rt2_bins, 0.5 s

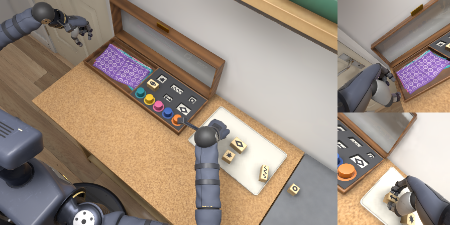R 564 -360 53, 0 0 -100, 100 -1 0, 17, tips 15 31 124, 24 62 126, 6 63 125, -10 41 57, -22 41 52. L 589 273 168, -1 -9 -100, -100 9 0, 19, tips 15 -23 124, 15 -70 126, 6 -43 74, -10 -41 66, -21 -39 60. Base. Camera 55 -492 1081, 43 27 -86, 57 -82 2

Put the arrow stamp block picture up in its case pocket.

0 136 159 165 128 130 125 249 128 128 128 128 128 128 128 128 128 128 129 128 128 129 127 128 128 128 128 128 128 206 128 128 128 128 128 128 128 128 128 128 128 128 128 128 128 128 128 128
